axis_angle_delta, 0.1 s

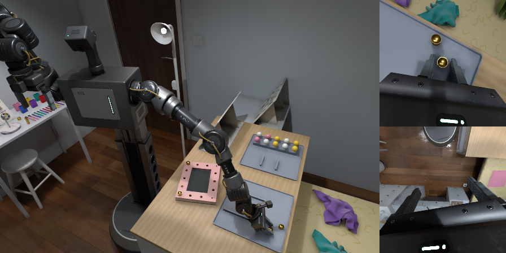R 383 -51 672, 0 0 -100, 0 100 0, 110. L 322 857 22, 0 65 -76, 100 -1 0, 36. Base. Camera 1014 683 1100, -78 -20 -59, -21 98 -6

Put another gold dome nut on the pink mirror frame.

right position: 0.0 0.0 0.0
left position: 0.1 0.0 0.0; rotation: -0.05 0.25 -0.97 0.1; gripper: 1.3
base: 0.0 0.0 0.0
